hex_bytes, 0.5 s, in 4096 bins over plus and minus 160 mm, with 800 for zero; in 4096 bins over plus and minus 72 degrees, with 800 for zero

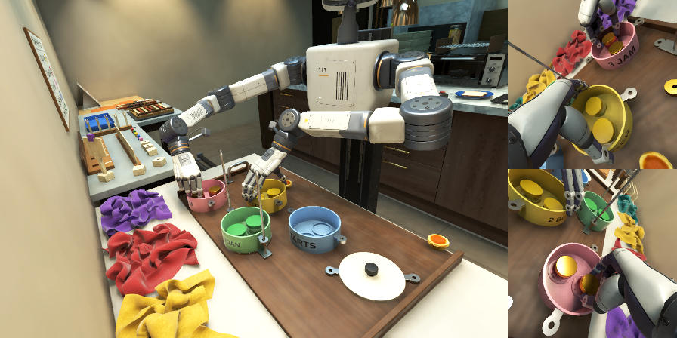R -231 437 759, 0 100 0, 43 0 -90, 22, tips 15 20 124, 15 71 125, 6 44 68, -10 41 60, -22 41 54. L -9 427 728, 0 100 0, 91 0 42, 96, tips 16 23 118, 21 -116 119, 4 -115 121, -13 -111 119, -28 -104 103. Base. Camera 488, -4 43 90, 99 10 0

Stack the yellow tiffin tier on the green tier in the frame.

800800800800800800EB08008008008008008008008008008008008008008008007DB7D23038008008000007ED8077F8800800800800800800800800800800800800800800800
